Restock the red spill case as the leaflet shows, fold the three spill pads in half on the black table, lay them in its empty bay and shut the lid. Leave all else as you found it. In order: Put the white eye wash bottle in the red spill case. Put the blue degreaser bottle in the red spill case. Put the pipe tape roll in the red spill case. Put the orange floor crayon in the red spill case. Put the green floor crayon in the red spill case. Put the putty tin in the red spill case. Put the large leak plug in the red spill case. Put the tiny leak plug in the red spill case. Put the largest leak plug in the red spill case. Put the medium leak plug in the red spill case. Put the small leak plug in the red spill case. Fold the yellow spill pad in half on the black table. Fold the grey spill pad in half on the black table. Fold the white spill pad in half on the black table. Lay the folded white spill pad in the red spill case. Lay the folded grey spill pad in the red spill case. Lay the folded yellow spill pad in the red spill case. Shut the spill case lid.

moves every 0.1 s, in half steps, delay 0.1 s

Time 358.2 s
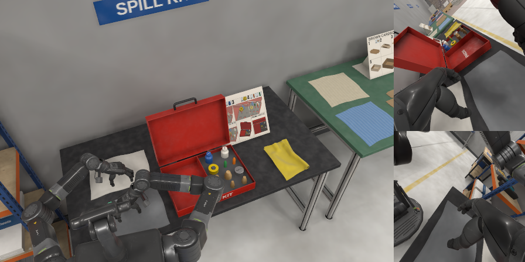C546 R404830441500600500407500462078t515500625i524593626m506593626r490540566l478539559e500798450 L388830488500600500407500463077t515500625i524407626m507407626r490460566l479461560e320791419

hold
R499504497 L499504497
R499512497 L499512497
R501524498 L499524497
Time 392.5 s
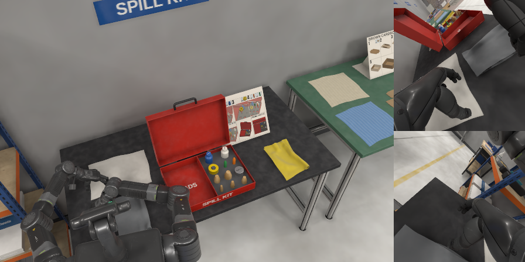C546 R364853450501600500406501466079t514500624i524594625m506594625r490540566l478539560e462811449 L349853496500600500406500466078t515500624i524407626m506407625r490460566l479461560e317799415

B527493498
B537490497
B546487495
L503500503 B553486495
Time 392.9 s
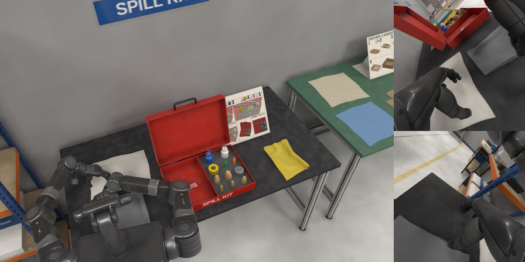C546 R366853466501600500406501467079t514500624i524594625m506594625r490540566l478539560e464811463 L351853512500600500406500467078t515500624i524407626m506407625r490460566l479461560e319799431

B556485495
B557485495
B554485495
B551486495
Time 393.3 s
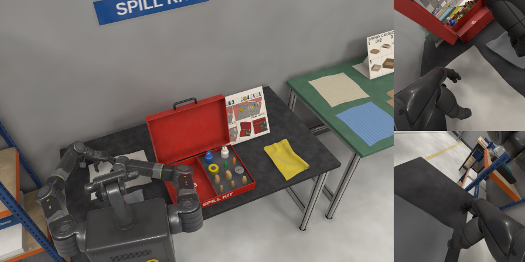C546 R369853489501600500405501468079t514500624i524594625m506594625r490540566l478539560e467811487 L354853535500600500405500468078t515500624i524407626m506407625r490460566l479461560e321799457

B544488496
B535491497
B526493498
B514496499
